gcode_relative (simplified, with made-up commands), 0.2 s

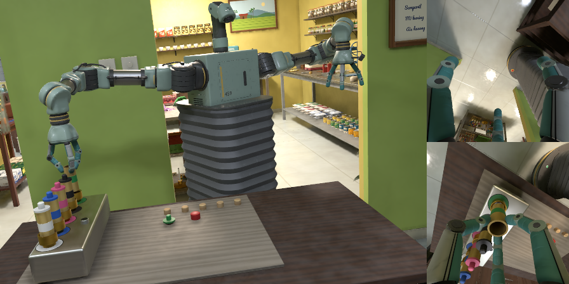R 95 -718 215, 0 1 -100, 52 85 0, 29, tips 0 -23 146, 20 11 146, -19 11 146. L 304 439 338, 0 0 -100, 53 -85 0, 142, tips 0 82 147, 71 -41 147, -71 -41 147. Base. Camera 1424 -1038 561, -80 55 -23, 58 81 -10

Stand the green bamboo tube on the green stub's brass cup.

T1 G91 G1 X0.0 Y0.4 Z-10.0 A0.0 B0.0 C0.0 S14.6
